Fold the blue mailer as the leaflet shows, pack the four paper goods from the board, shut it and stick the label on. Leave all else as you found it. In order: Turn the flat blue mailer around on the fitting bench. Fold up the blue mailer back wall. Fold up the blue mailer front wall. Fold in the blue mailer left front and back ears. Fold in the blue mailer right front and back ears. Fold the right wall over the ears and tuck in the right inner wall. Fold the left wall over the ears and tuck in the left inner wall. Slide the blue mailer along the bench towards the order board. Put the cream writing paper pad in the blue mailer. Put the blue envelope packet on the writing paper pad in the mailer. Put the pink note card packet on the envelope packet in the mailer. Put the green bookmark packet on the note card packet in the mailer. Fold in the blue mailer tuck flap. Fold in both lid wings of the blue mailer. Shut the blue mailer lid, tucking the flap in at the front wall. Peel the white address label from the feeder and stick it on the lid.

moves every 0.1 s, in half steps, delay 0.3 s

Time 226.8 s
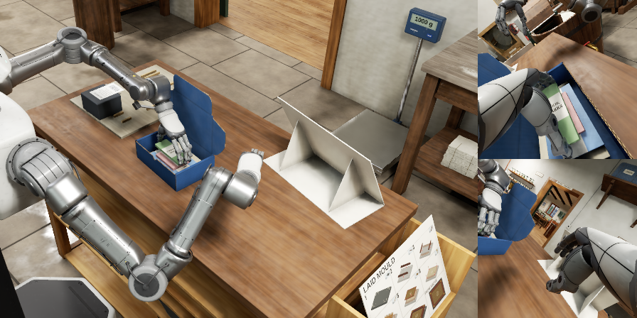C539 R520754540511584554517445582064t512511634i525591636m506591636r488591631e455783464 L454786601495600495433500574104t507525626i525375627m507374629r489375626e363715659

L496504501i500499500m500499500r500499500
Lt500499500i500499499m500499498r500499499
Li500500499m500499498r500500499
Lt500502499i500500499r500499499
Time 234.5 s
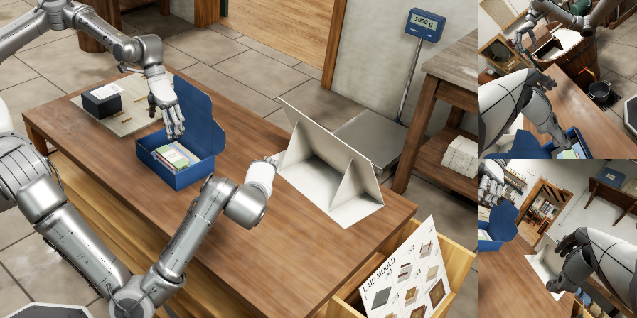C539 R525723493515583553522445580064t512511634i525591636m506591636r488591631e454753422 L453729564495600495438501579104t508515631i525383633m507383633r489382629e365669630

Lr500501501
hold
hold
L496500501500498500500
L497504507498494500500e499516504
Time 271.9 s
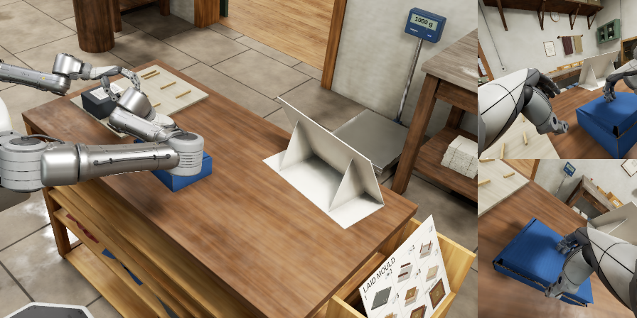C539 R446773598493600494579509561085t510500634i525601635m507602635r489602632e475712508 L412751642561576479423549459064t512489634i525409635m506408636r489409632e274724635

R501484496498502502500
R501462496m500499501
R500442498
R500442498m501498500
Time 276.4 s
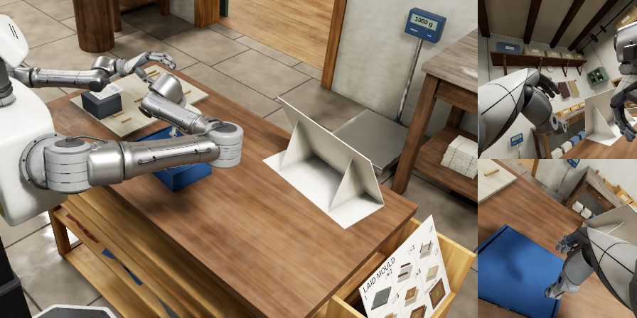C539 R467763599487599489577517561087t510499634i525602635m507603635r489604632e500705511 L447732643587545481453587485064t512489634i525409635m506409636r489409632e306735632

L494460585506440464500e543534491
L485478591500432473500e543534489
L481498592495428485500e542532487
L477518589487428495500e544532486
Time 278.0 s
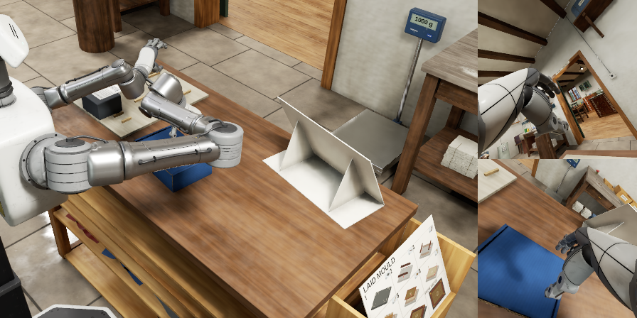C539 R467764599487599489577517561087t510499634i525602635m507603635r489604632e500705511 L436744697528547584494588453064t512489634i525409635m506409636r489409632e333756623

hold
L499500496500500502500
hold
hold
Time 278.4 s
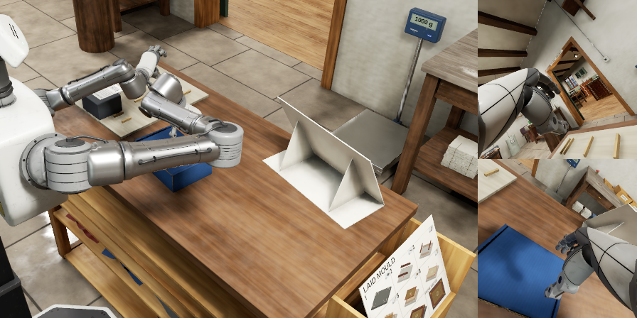C539 R467763599487599489577517561087t510499634i525602635m507603635r489604632e500705511 L435750696519557580487582444064t512489634i525409635m506409636r489409632e335757622

hold
hold
L501496496
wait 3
R508494480507490496500t500502500i500497500m500498500r500498500 L489500496498488498500t500497500i500503500m500503500r500502500
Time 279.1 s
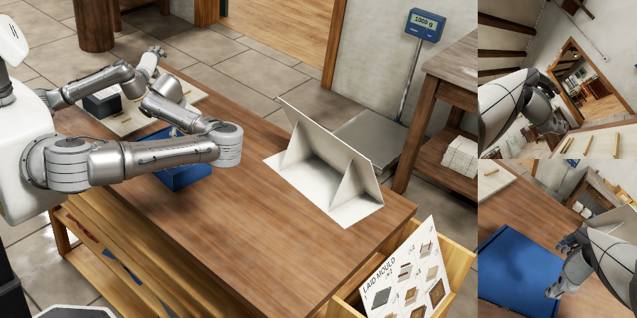C539 R467764599487599489577517561087t510499634i525602635m507603635r489604632e500705511 L435751696519557580486582444064t512489634i525409635m506409636r489409632e335757622

R516490462516478490500t501505500i500495500m500495500r500496500 L475504497496474499500t501493500i500506500m500506500r500506500
R529488438528464486500i500495500m500495500r500496500 L461510498496460501500t501491500i500509500m500509499r500509500
R536484422535452482500t501504500i500495500m500495500r500496500 L452514496494448501500t502490500i500510500m500510499r500510500
R540484413539448481500t501504500i500495500m500495500r500496500 L447516491494442499500t502490500i500511500m500510500r500510500
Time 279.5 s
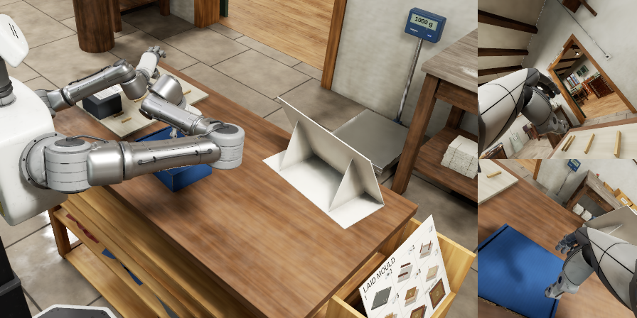C539 R468763597489599492575513565084t510500634i525601635m507602635r489602632e501705509 L433751696515558580490581443061t512487634i525411635m506410636r489410632e336757622

R540484411541448481500t501504500i500495500m500495500r500496500e528512320 L448514485494440499500t501491500i500511500m500511500r500511500
R540484413541448481500t501505500i500495500m500495500r500496500 L446516479494440499500t501493500i500505500m500504500r500506500
R541486415538448479500t501505500i500495500m500495500r500495500 L450514470494440499500t500499500i500503500m500504500r500504500e581518460
R534490429531456483500t501505500i500495500m500495500r500495500 L452514459493440497500t500498500e589524441
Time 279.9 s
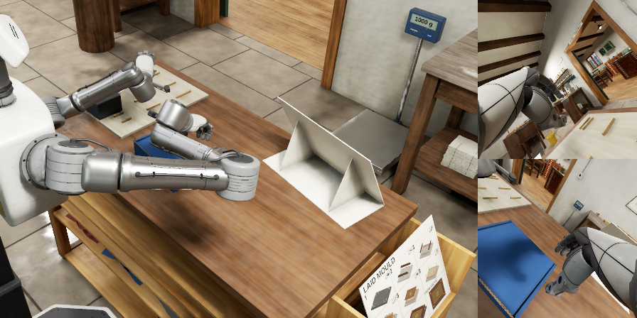C539 R476760583502599515549486586072t511506634i525594635m507595635r489597632e510707482 L422755696487562578511579439035t514475634i525424635m506423635r489423632e344761617

R523494448522468489500t501504500i500495500m500495500r500495500 L457516452493440497500i500502500m500501500e591520437
R512496473513482495500t501504500i500495500m500495500r500495500 L464514459496450499500t501489497i499507498m500503499e575508451
Rt501504500i500495500m500495500r500495500 L473510469498464500500t500499500i500501500m500501500e553500470
Rt501504500i500495500m500495500r500495500 L482506483498480502500t500498500i500501500m500501500
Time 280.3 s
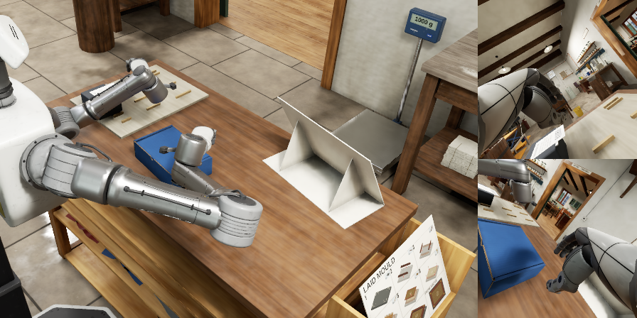C539 R483757568506592540516460590059t512512634i525587635m507589635r489591632e509708447 L411758689459566563537575445026t515471634i525429635m506428635r489428632e358765609

Rt501504500i500495500m500495500r500495500 Lt500493498i500504499m500502499
Rt501504500i500495500m500495500r500495500 L496498499500496500500t499502501i500499500m500499500
Rt501504500i500495500m500495500r500494500 Li500496501m500499501
Rt501504500i500495500m500495500r500494500 L498498498500500500500
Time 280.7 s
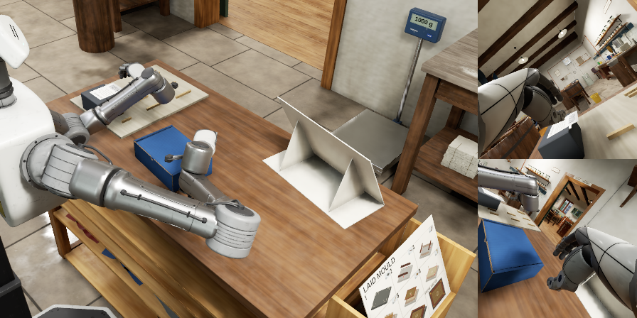C539 R485757567505590544510456589048t513517634i525581635m506582635r489584632e508709440 L406760683447567552548574453019t516466633i525432635m506430635r489429632e368767602

Rt501504500i500495500m500495500r500494500
Rt501504500i500495500m500495500r500494500
Ri500495500m500495500r500494500 L496498501
R497498503t501503501i500495500m500495500r500494500 L495500503
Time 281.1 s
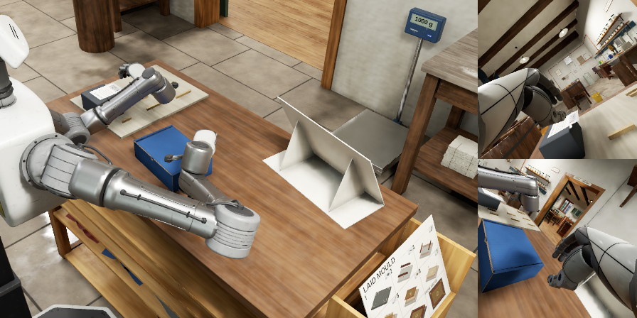C539 R485757566505590544511456589036t514522634i525574635m506575635r489577632e508709439 L406760683447567552548574454023t515469634i525430635m507429635r489429632e369766602

Rt501503501i500495500m500495500r500494500 L495500503
Rt501504500i500495500m500495500r500494500
Rt501506500i500495500m500495500r500494500
Rt501506500i500495500m500494500r500494500
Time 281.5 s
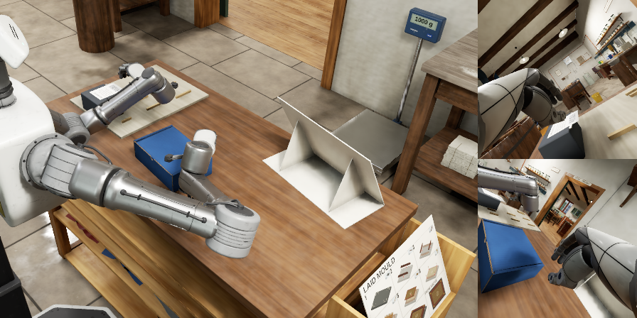C539 R485757567505590544511456589026t515526634i525568635m506569636r489569632e508709440 L406760683446567552548574454023t515469634i525430636m506429636r489429632e369766602

Rt501505500i500494500m500494500r500494500
Rt501505500i500494500m500494500r500494500
Rt501505500i500494500m500494500r500495499
Rt501505500
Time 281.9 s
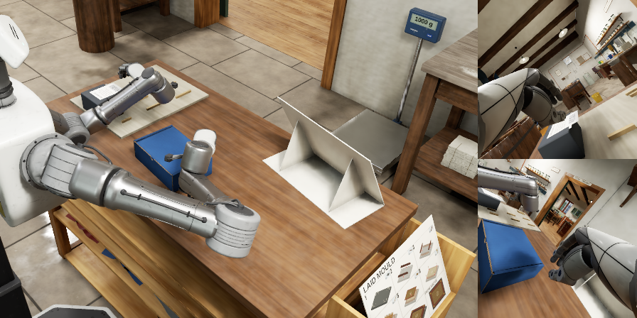C539 R485757567505590544511456589013t516533634i525561636m506562636r489561632e508709440 L406760684446567552548574454023t515469634i525430636m506429636r489429632e369766602

Rt501505500 L496504499
Rt501505500 L490526502
Rt501505500 L483554508
Rt501505500 L475580516
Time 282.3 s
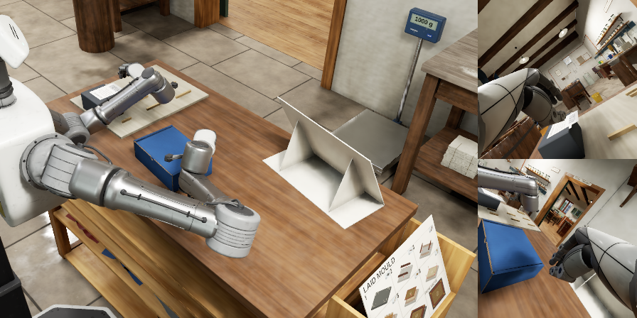C539 R485757567505590544511456589000t517539634i525555636m506555636r489556631e508709440 L406760684447567552548574454023t515469634i525430636m506429636r489429632e369766602

Rt501509497i499495498m500497499 L468586521
Rt502519492i497489495m500494497 L463556529
Rt502519492i497489495 L460520533e489506498
Rt501516494i497490496 L464498531e494502499
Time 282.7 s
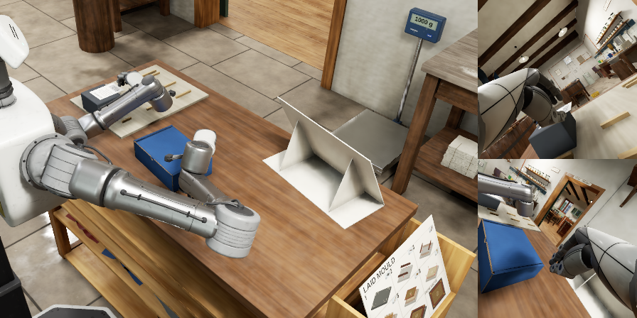C539 R485757567505590544511456589000t517543635i525555636m506555636r489556631e508709440 L403771685446567551548574454023t515469634i525430636m506429636r489429632e367769600

Rt501505498i499495498m499499499 L474498520t500498500i500502500m500502500r500503500e495500503
Rt500500499i500498499m499500500 L484498510t501495500i500505500m500505500r500506500
R498500500t500500499 Lt501495500i500506500m500506500r500506500
Lt501495500i500506500m500506500r500506500
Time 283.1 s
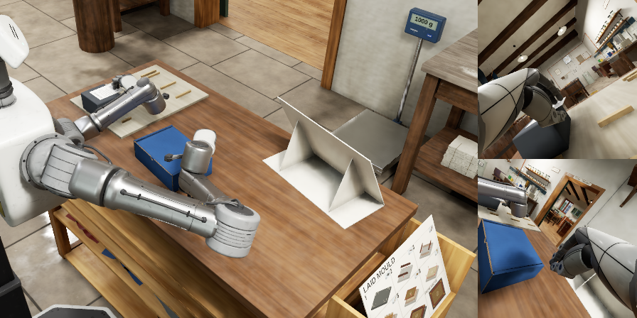C539 R484756567505590544511456589000t518546634i525555636m507553635r489556631e508709440 L395778692446567551548574453023t515469634i525430636m506429636r489429632e364771599

Lt501496500i500506500m500506500r500506500
Lt501496500i500506500m500506500r500506500
Lt501496500i500506499m500501499r500506500
Lt501496500i500502499r500505499
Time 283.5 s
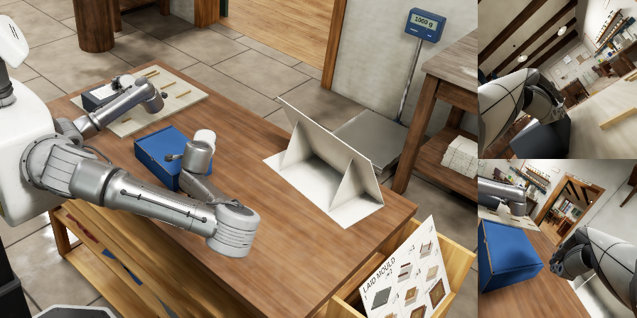C539 R485757567505590544511456589000t518544633i525555635m506553635r489556631e508709440 L394778693447567551548574453010t516463634i525437636m506436636r489437632e362771599

L498500500t501495500
Lt500496499i499503499m500502500r500502499
Lt501492497i499506498m500503499
Lt501492497
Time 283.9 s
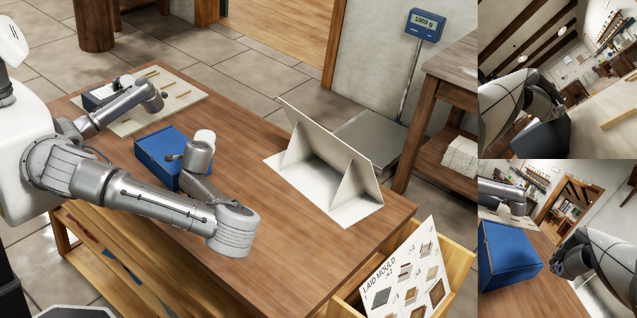C539 R485757567505590544511456589000t518544633i525555635m506553635r489556631e508709440 L394778693446567552548574454006t517461635i525440636m507438635r489442632e362771599

Lt500493497r500502499
Lt500495498r500503499
Lt500495498i499506498
Lt500494498m500502499
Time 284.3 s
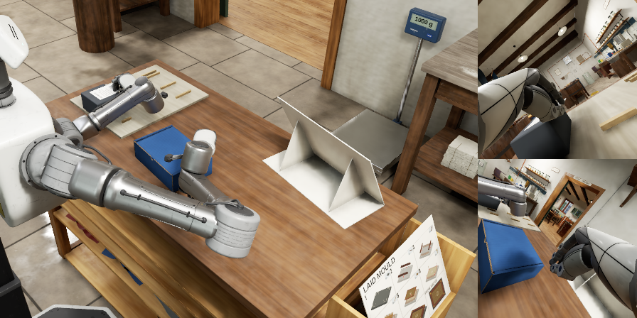C539 R485757567505590544511456589000t518544633i525555635m506553635r489556631e508709440 L394778693446567552548574454002t517458634i525441635m507439635r489442632e363771599

Lt500492498i499506498m500503499
Rt500503500 Lt500491497i499507498
Lt500491497r500503499
Ri499497499 Lt500492498
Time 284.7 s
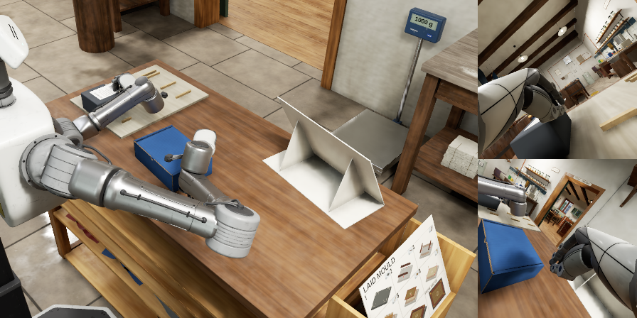C539 R485757567505590544511456589000t518544633i525555635m506553635r489556631e508709440 L394778693446567552548575454001t517458634i525441635m507440634r489442632e363771599

Rt500503499 L498500500t499493498r500504498
Rt500503499 L502492498t499492497
Rt500503499 L505480493t499492497
Rt500503499 L512460487t499492497i498507497r500503499
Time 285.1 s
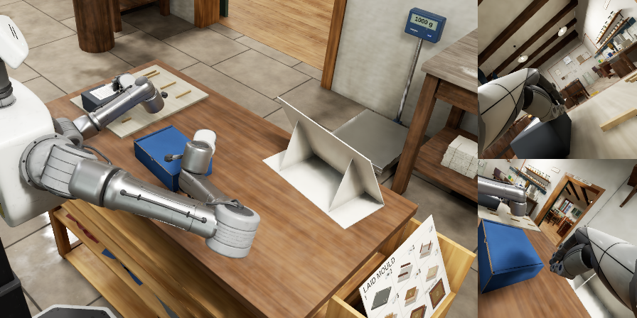C539 R485757567505590544511456589000t518545634i525555636m506553635r489556631e508709440 L394777693446567552548575454000t517457634i526442636m507440635r489442632e363771599

Rt500503499 L517440482t499493498r500502499
Ri499497499 L515422482t499494498r500501500
Rt500502499 L511412485t499494498i499506498e516480519
L512410491500502500500t499494498e522480516
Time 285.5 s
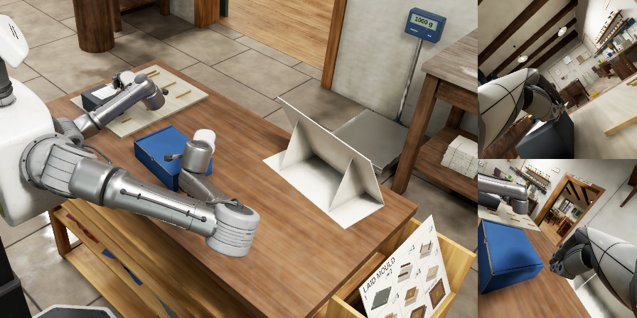C539 R484757567505590543511456589000t518545634i525555636m506553635r489556631e508709440 L396772692447567552548574453000t518456633i525443635m507442634r489444631e363770599

L514418497500508500500t498494498r500502499e531488499
L525436513500526500500t498494498e515498495
Ri500498499 L537456527500544500500t498494498e485502505
L544474542502558500500t498493498
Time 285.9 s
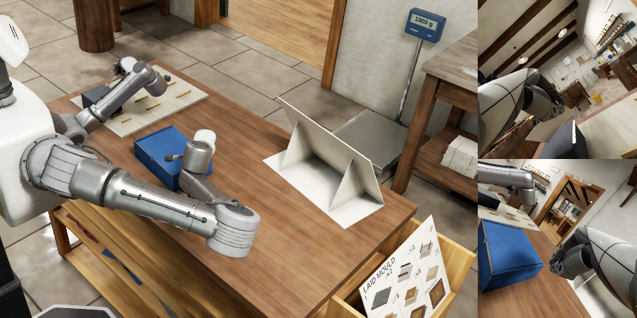C539 R485757567505590544511456589000t518544634i525555636m506553635r489556631e508709440 L399755689448567552548574453000t518456633i525443635m507442634r489444631e366768601

L545484547502564500500t498493498
L538490543502558500500t498493498
Rt500503499i499497499 L527492531502544498500t498493498m500501500
L514494515502526498500t498493497i498507497
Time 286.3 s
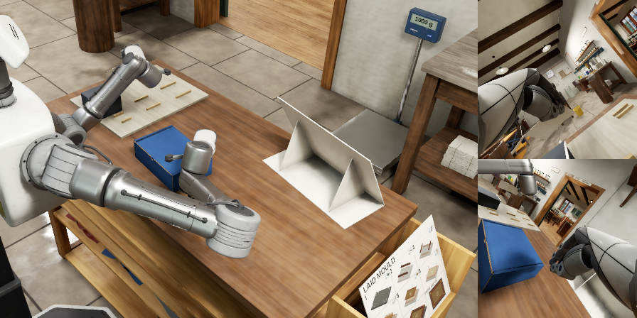C539 R485757567505590544511456589000t518544634i525555635m506553635r489556631e508709440 L409746696466567566530574440000t518456633i525443635m507442634r488444631e365768602

Lt497493497
L500500500t497493498m500501500
L500500500t497493498
L500496500502502498500t497493498i499506498
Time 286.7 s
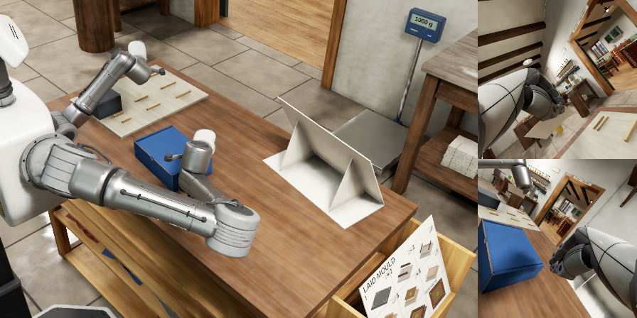C539 R484757567505590544511456589000t518544634i525555635m506553635r489556631e508709440 L414745702484567573514574435000t518456633i525443635m507443634r488444631e356768606

L510482500509508496500t497492497
L522462499521516493500t497492497m500501499
L541438499534528488500t497492497
L554422496544536484500t497493497
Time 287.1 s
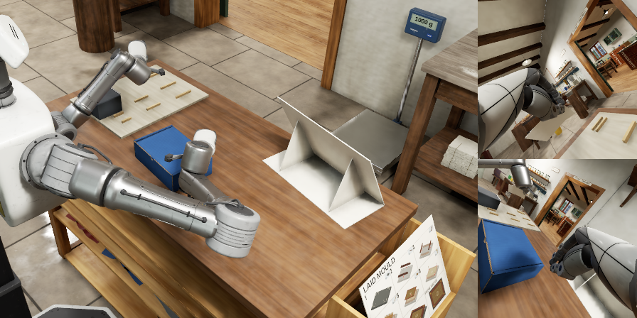C539 R485757567505590544511456589000t518544634i525555635m506553635r489556631e508709440 L415744702486566574514575435000t517456634i524443635m507443634r488444631e356768606

L562418486547544481500t496493498i499507498r500501500
L566422475545546482500t496493498
L569428462544550484500t496492498
L571436452540552487500t496492497m499502500
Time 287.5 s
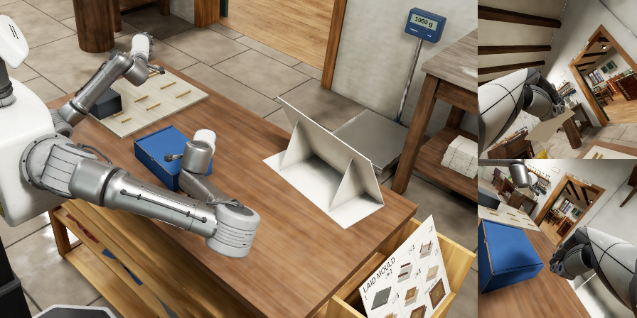C539 R484757567505590544511456589000t518544634i525555635m506553635r489556631e508709440 L426730702507546588509588453000t517456633i524443635m507443634r488445631e352768608

L569448440537556490500t496491497r500502499
L566454430535556492500t496491497
L562464419532558495500t496491497
R498498498 L558474411528560498500t496491496e492502500
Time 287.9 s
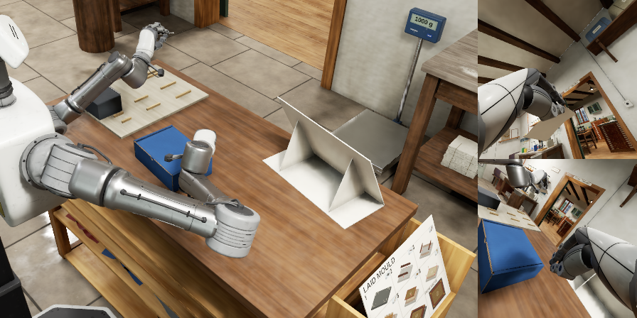C539 R485757567505590544511456589000t518544634i525555635m506553635r489556631e508709440 L442715694542517589507597478000t517456634i525444636m506443634r488444631e346767611

L551486407525560503500t496491496e497510488
L546496402522558505500t496491497e516524470
L539506397518558508500t496491497r500501500
L532516397517558513500t496491497m500502499e547540436
